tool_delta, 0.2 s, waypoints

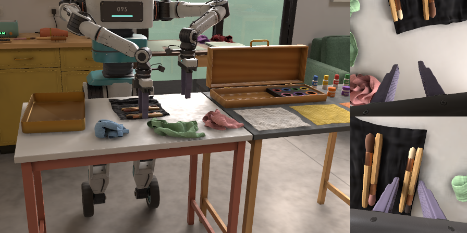R -120 601 1652, 0 100 0, 34 0 -94, 44. L 64 526 1718, 0 100 0, -28 0 96, 45. Base. Camera 618, 1 35 94, 100 -3 0

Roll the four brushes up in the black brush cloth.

R500500500500500500496 B500500500
